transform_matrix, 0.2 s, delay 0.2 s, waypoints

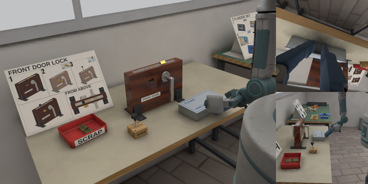R 490 -220 811, 71 7 -70, -9 100 0, 19. Camera -143 516 1379, 79 -43 -44, -51 -86 -7
matrix: -0.700 -0.091 0.708 0.490 -0.062 0.996 0.067 -0.220 -0.711 0.003 -0.703 0.811; gripper: 0.019

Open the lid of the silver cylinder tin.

matrix: -0.701 -0.091 0.708 0.493 -0.062 0.996 0.067 -0.220 -0.711 0.003 -0.703 0.837
